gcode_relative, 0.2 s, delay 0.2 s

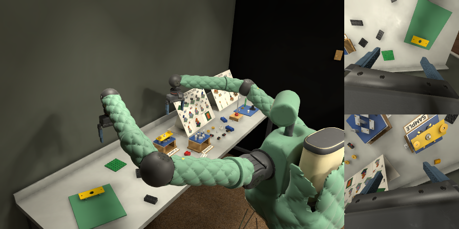R 797 156 239, 0 0 -100, 0 100 0, 110. L 563 696 318, 0 0 -100, 0 100 0, 110. Base. Camera -585 1147 1009, 74 -52 -43, -57 -82 2

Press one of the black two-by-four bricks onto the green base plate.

T1 G91 G1 X-0.4 Y0.6 Z0.2
T2 G91 G1 X-0.4 Y0.7 Z-0.2
M100 (base) -9.8 42.9 2.8
